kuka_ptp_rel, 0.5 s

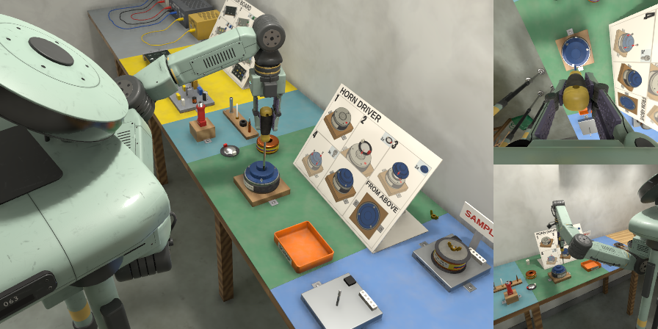R joints -66 112 70 89 67 109 -89, 696 147 266, 0 0 -100, 86 -51 0, 31. Torso joints 619. Base. Camera -5 -594 924, 51 60 -62, 76 -65 0

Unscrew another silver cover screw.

PTP_REL {A1 4.21, A2 -0.52, A3 1.31, A4 -6.68, A5 3.16, A6 1.26, A7 61.82}
GRIP(0.0)
